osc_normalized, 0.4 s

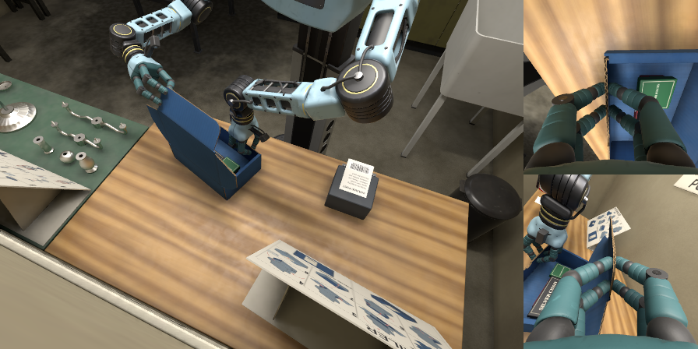R 502 -92 262, 17 97 -20, 78 -1 63, 0, tips 19 -3 128, 19 10 129, -19 7 128, -19 -6 128. L 376 62 61, 0 0 -100, 100 0 0, 0, tips 19 2 129, 19 -11 129, -19 -10 129, -19 3 129. Base. Camera 757 475 776, -40 -36 -84, -67 74 0

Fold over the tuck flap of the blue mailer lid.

[-0.063, 0.000, -0.080, -0.002, -0.575, -0.002, 1.00, 0.000, 0.000, 0.000, 0.000, 0.000, 0.000, 0.000, 0.000, 0.000, 0.000, 0.000, 0.000, 0.000, 0.000, 0.000, 0.000, 0.000, 0.000, 1.00, 0.000, 0.000, 0.000, 0.000, 0.000, 0.000, 0.000, 0.000, 0.000, 0.000, 0.000, 0.000, 0.000, 0.000, 0.000]
